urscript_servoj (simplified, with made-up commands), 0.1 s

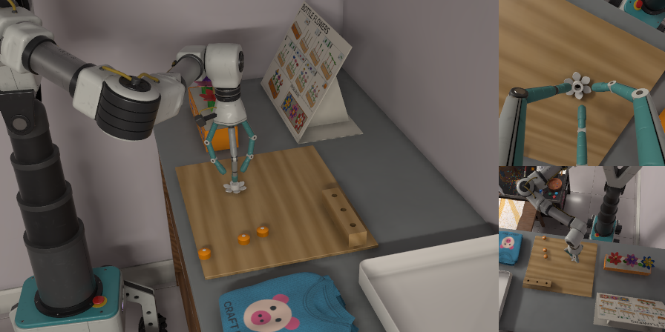R joints 70 46 -90 117 70 -83 -17, 498 -155 851, 0 0 -100, 1 100 0, 41, tips 0 -27 200, 23 13 200, -23 14 200. Torso joints 409. Base. Camera 401 -1555 1709, 8 85 -52, 99 -13 -5
servoj([1.2285, 0.8051, -1.5792, 2.0438, 1.2252, -1.4509, -0.3037])
rq_move(195)
set_thumb([0.000, -0.027, 0.200])
set_index([0.023, 0.013, 0.200])
set_middle([-0.023, 0.014, 0.200])
set_torso([0.409])
set_base([0.000, 0.000, 0.0000])

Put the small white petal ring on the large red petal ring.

servoj([1.2090, 0.8201, -1.5881, 2.0329, 1.2027, -1.4265, -0.3264])
set_index([0.023, 0.013, 0.199])
set_middle([-0.023, 0.014, 0.199])
set_base([0.000, 0.000, -0.0001])
